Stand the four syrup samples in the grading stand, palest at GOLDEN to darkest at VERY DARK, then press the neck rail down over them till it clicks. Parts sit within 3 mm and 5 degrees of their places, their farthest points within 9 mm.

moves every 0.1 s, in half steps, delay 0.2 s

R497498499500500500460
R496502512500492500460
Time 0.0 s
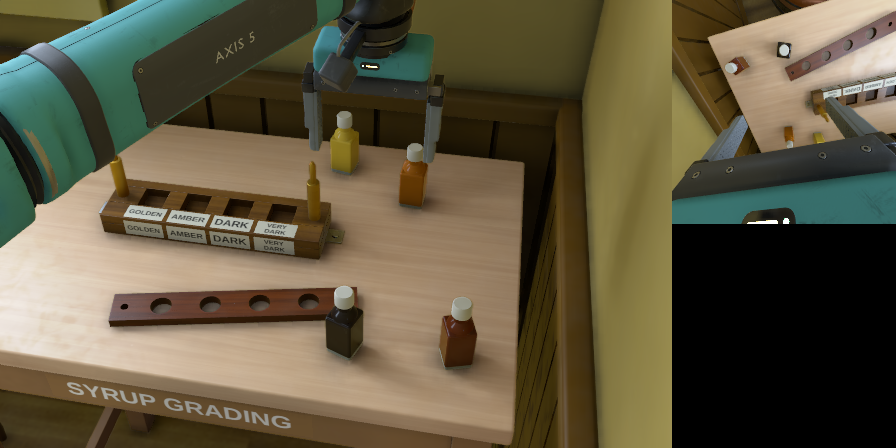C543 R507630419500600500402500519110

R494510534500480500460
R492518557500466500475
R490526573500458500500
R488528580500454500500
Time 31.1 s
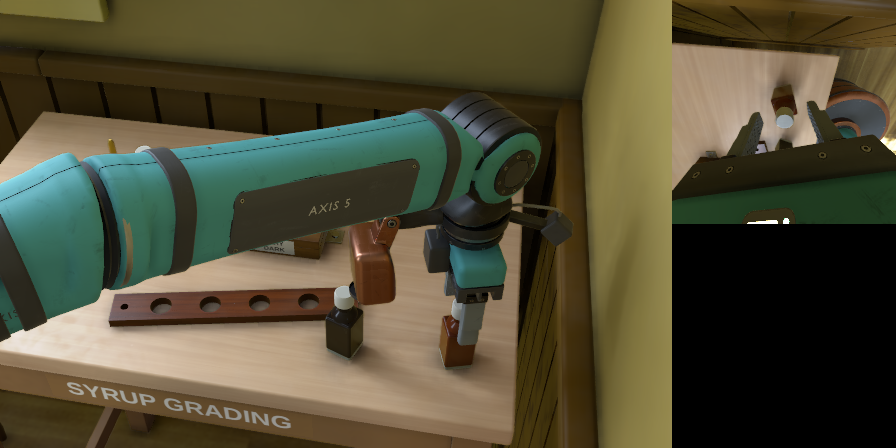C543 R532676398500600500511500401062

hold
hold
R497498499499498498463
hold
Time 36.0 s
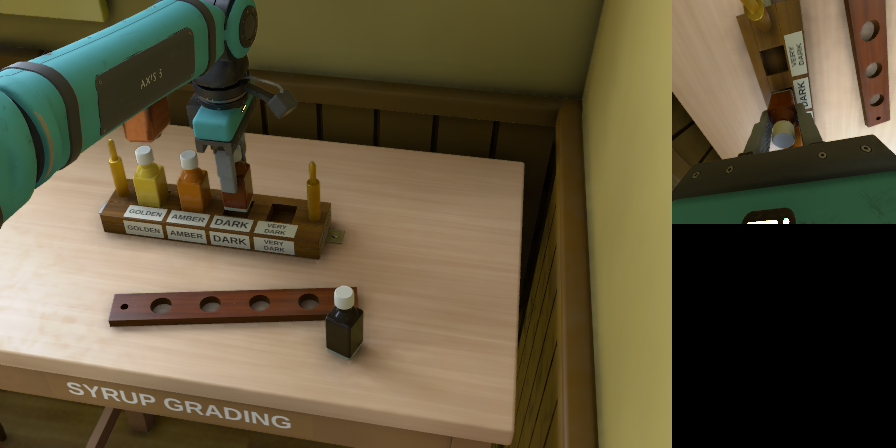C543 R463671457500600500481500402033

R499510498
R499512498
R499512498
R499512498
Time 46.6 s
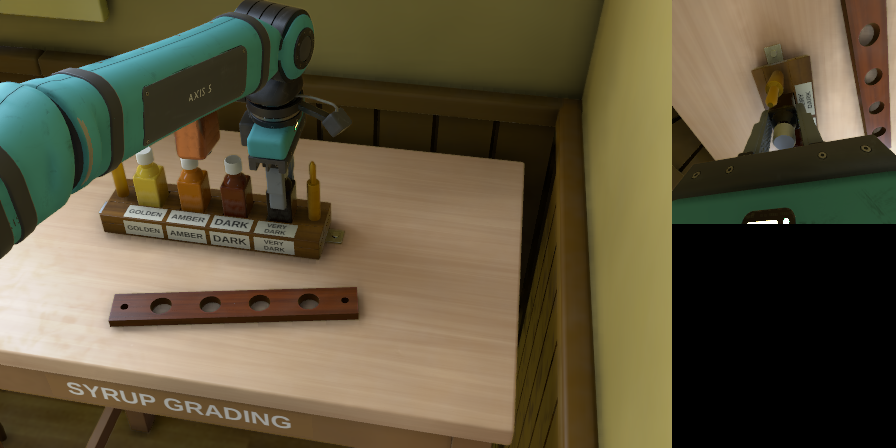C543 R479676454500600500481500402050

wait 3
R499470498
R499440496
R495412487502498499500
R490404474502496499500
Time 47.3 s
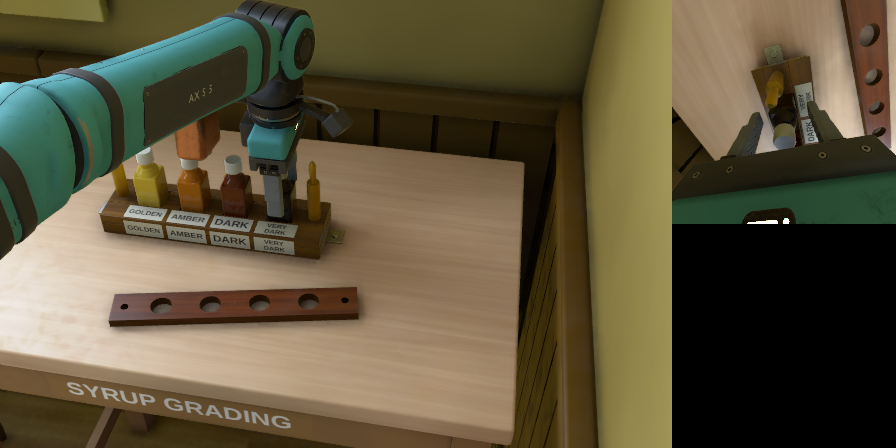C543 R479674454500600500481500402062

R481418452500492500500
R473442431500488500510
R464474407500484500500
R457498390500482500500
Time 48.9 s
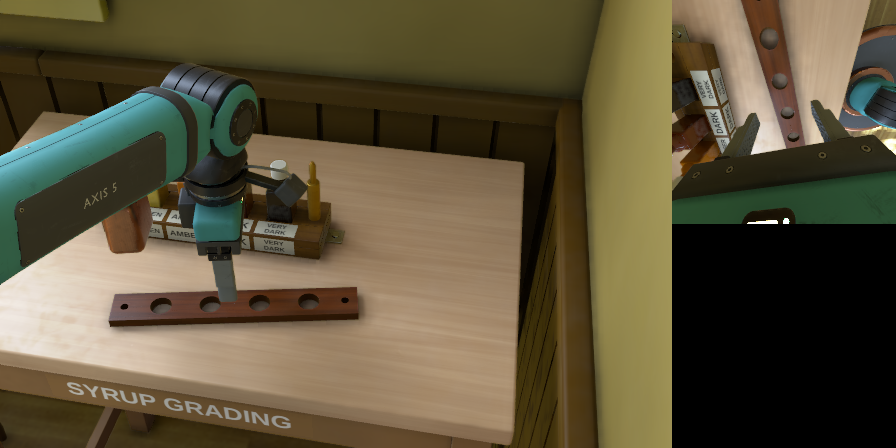C543 R465675418500600500503500400072

R499546498
R499570498
R499576498
R499566498
R499550498
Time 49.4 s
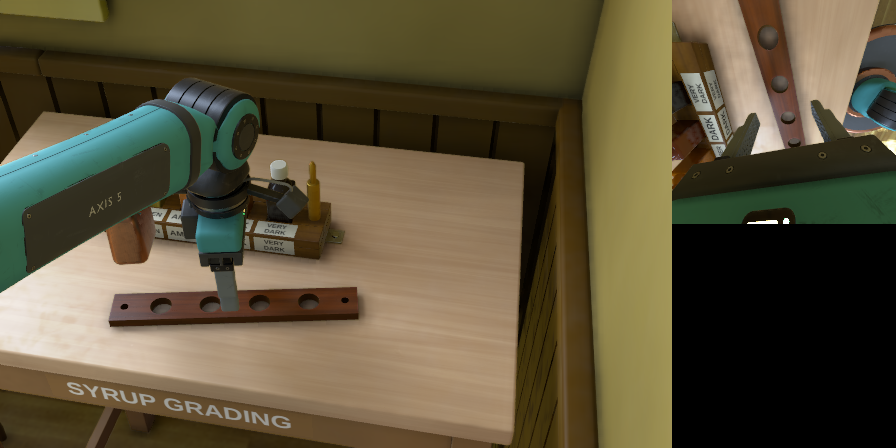C543 R466682418500600500503500400072

R499528498
hold
R499502498
R497500499500500500460
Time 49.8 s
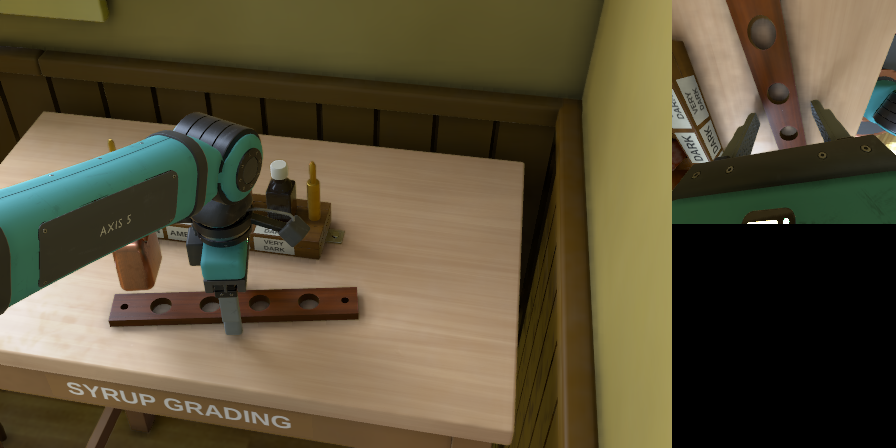C543 R466690418500600500503500400072

hold
hold
hold
hold
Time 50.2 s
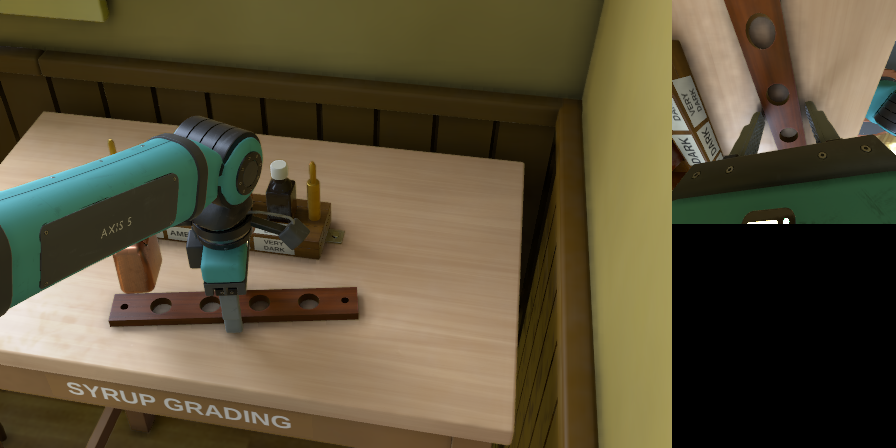C543 R465691418500600500503500400047

hold
R500472500
R500442504500502500500
R495410519500504500500
R489394539500506500500
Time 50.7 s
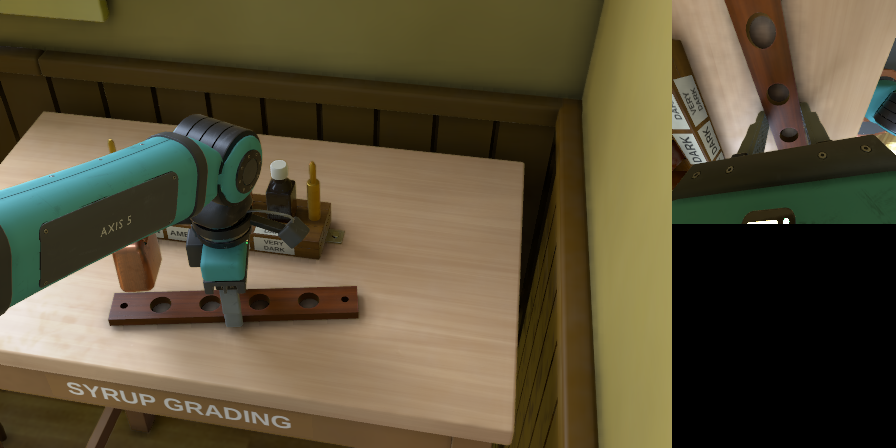C543 R465688418500600500503500400044

R483392562500510500500
R481398583500512500500
R478406597500516500500
R476414604500516500500
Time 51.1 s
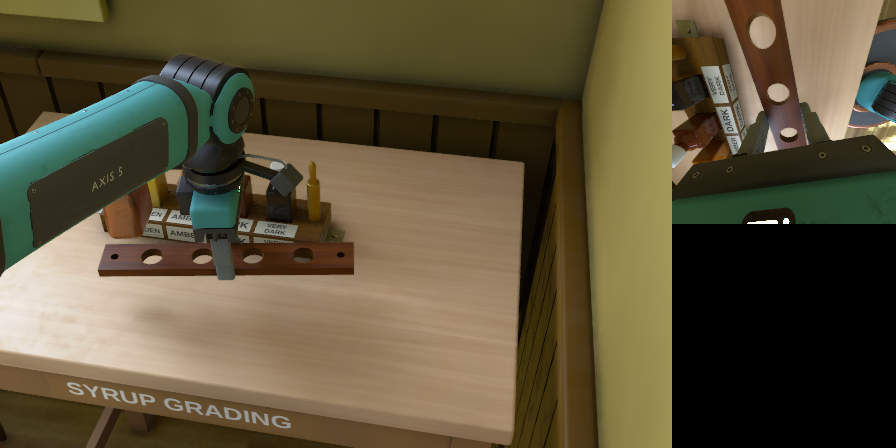C543 R463671427500600500498500400044

R475418606500516500500
R473424607502516499500
R475434600503516501500
R477450590503514501500
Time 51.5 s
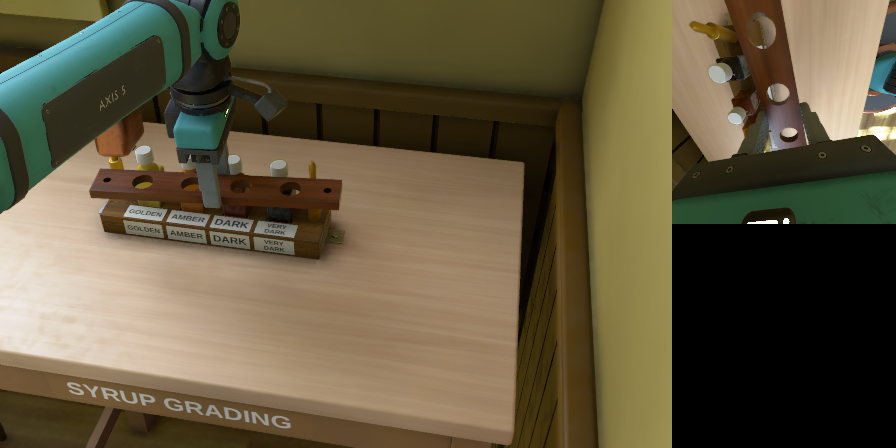C543 R460657444500600499489500401044

R483480571501510502500
R487508550500508500500
R493524526
R495526510
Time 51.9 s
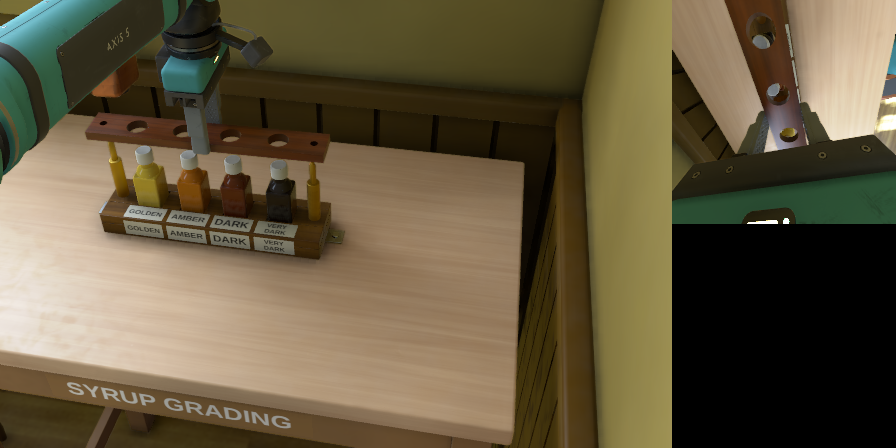C543 R457652456500600500483500402044

R498518501
hold
hold
hold
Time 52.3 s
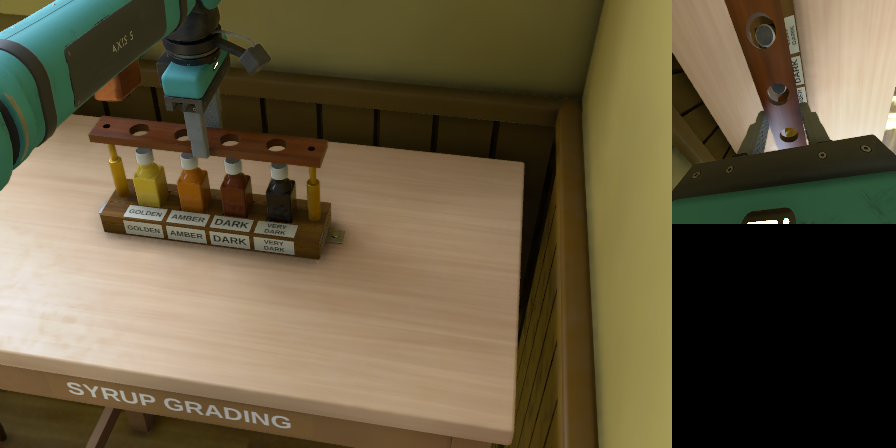C543 R456657459500600500481500402044

hold
R499498498
R499502498
R499506498
R499510498
R499512498
R499512498
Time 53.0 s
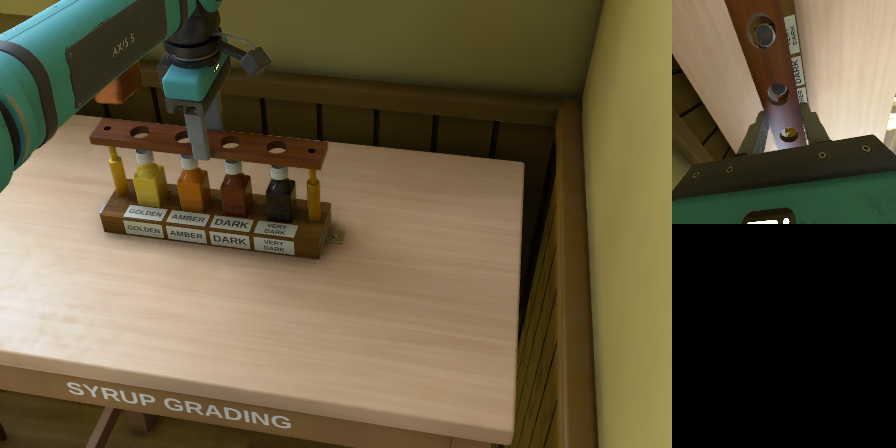C543 R456658459500600500481500402044

R499512498
R499512498
R499512498
R499512498
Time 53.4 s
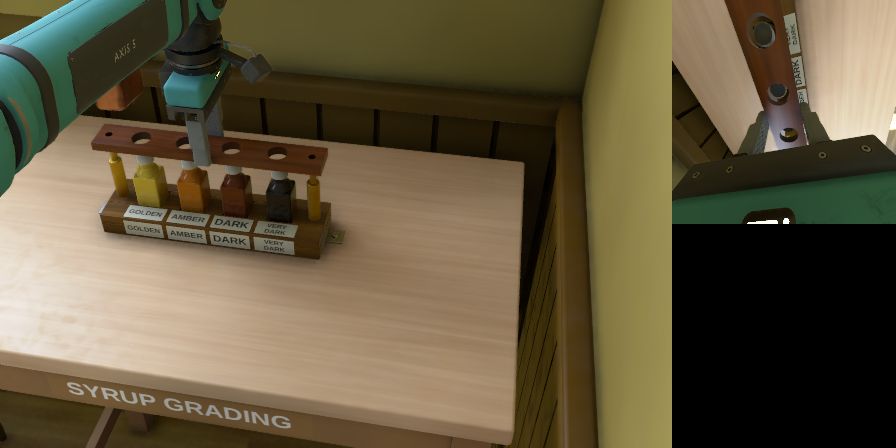C543 R456660459500600500481500402044

R499512498
R499512498
R499512498
R499512498
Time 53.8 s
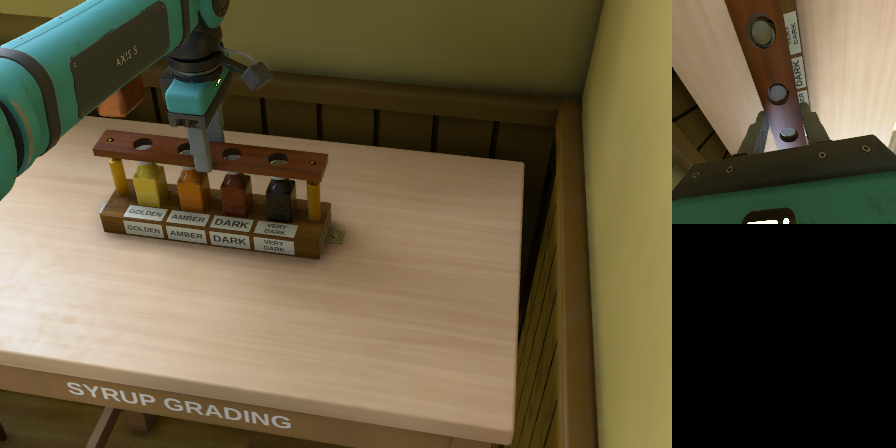C543 R456663459500600500481500402044

R499510498
R499510498
R499510498
R499512498
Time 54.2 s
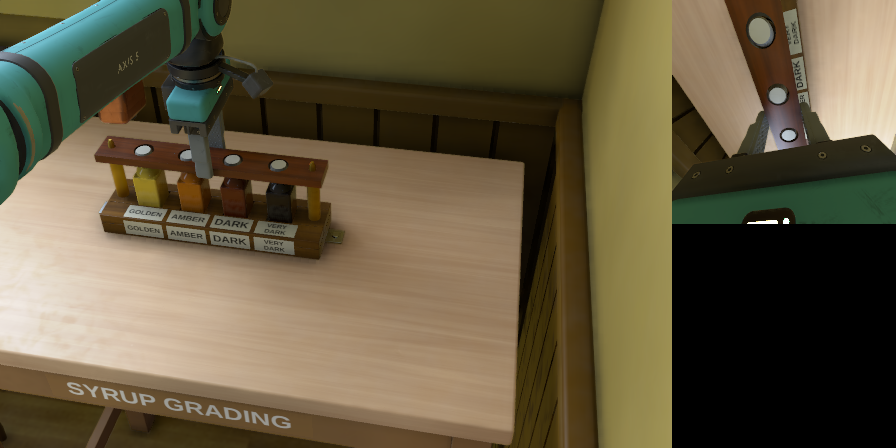C543 R456665459500600500481500402044

R499512498
R499512498
R499516498
R499520498
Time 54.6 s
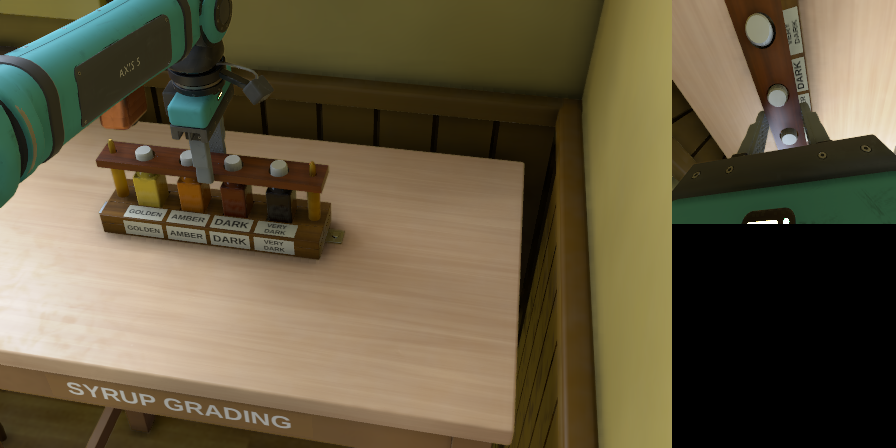C543 R456667459500600500481500402044

R499522498
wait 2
R499526498
R499528498
R499532498
R499534498
hold
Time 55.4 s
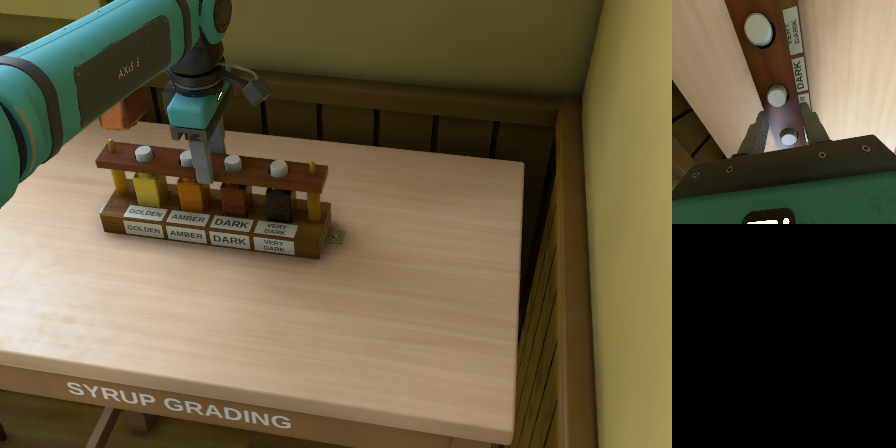C543 R456667459500600500481500402044

hold
R499520498
R499508498
R499500498
R499494498
R499492498
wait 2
R499494498500500500529
hold
R499480498
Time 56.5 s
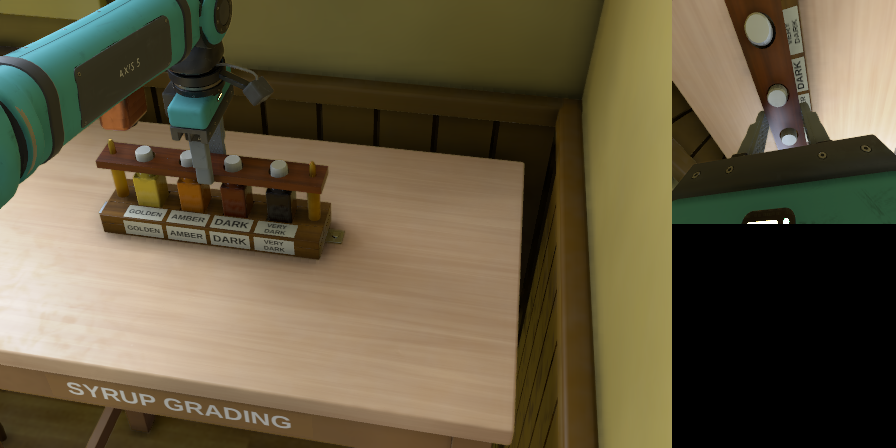C543 R456667459500600500481500402054

R499460498
R499426498
R499400498500500500497
R499388496
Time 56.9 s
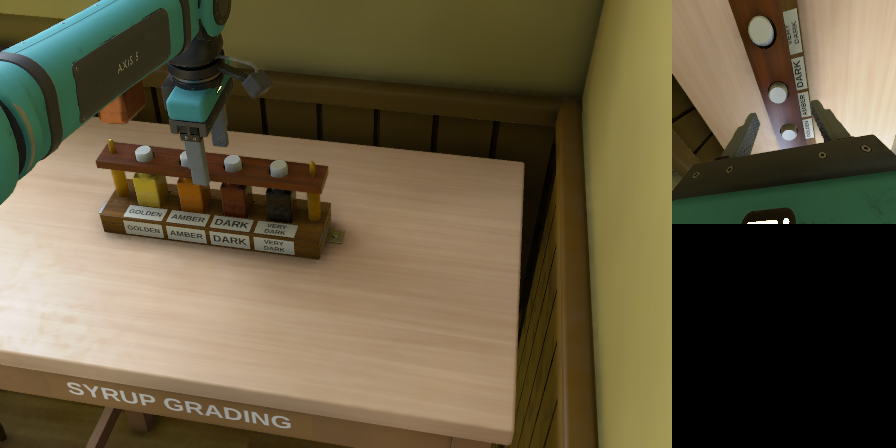C543 R456663459500600500481500402073

R499390496
R499410498
R499432498
R499460498
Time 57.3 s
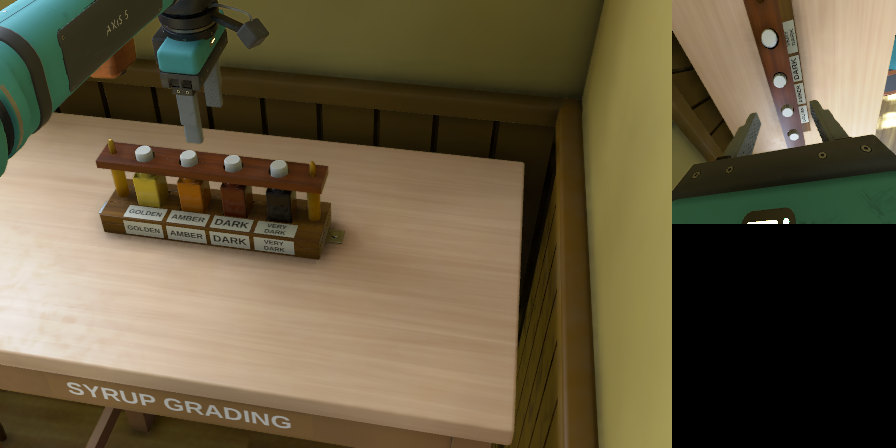C543 R456644459500600500481500402070

hold
hold
hold
hold
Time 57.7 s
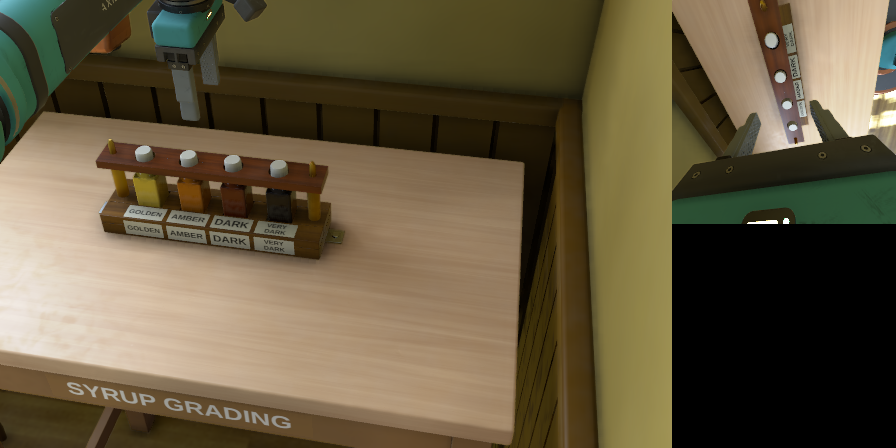C543 R456639459500600500481500402070

hold
hold
hold
hold
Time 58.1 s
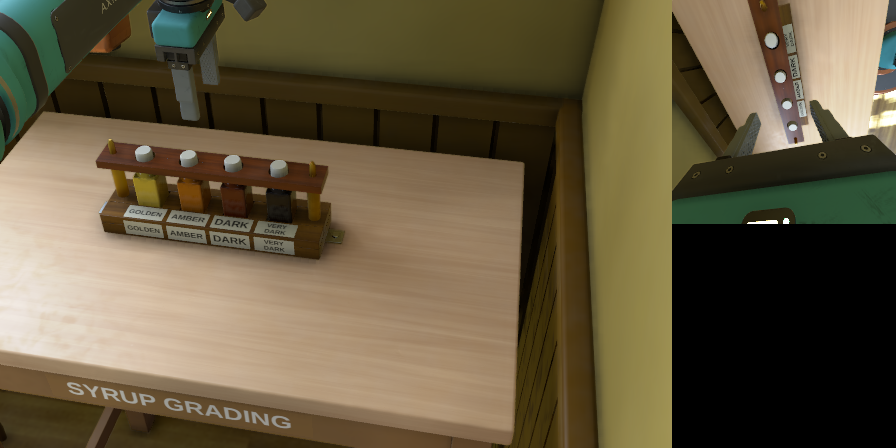C543 R456639459500600500481500402070

hold
hold
hold
hold
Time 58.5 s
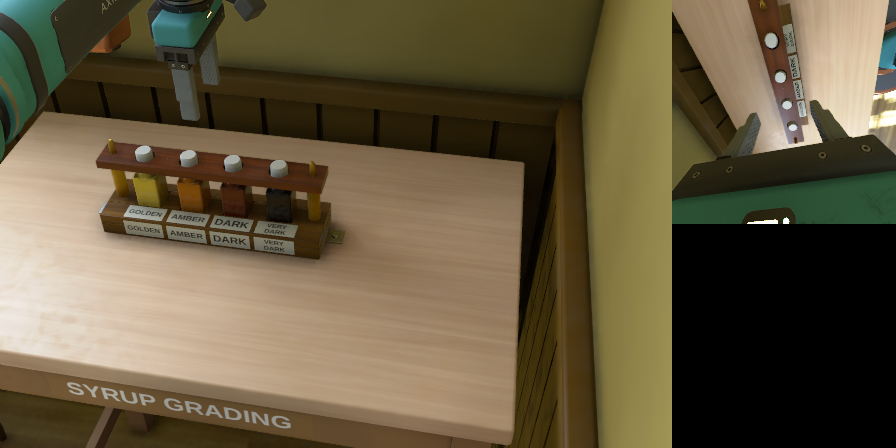C543 R456639459500600500481500402070

done
